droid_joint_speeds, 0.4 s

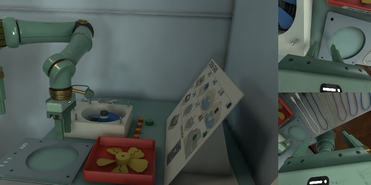R joints 126 29 -98 110 -102 105 -133, 440 -87 1014, 0 0 -100, 0 -100 0, 110. L joints 106 56 -112 131 104 -89 116, 387 226 827, 0 0 -100, 24 -97 0, 43. Torso joints 241. Base. Camera 861 -351 1205, -34 89 -31, 93 37 3

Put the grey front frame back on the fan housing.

[0.00, 0.00, 0.00, 0.00, 0.00, 0.00, 0.00, 0.00, -0.03, 0.00, -0.01, -0.01, -0.04, 0.02, 0.01, 0.61, 0.000, 0.000, 0.000, 0.000]
